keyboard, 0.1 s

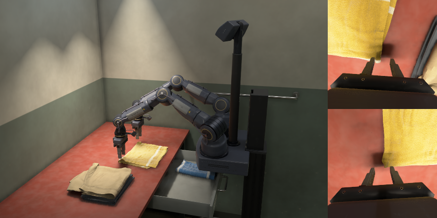R -190 884 2062, 0 100 0, -28 0 -96, 44. L -274 883 1776, 0 100 0, -28 0 -96, 44. Base. Camera 1768, -1 32 95, 100 2 0

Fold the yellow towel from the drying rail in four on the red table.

R> r4 L> d8 r7 w1 z3
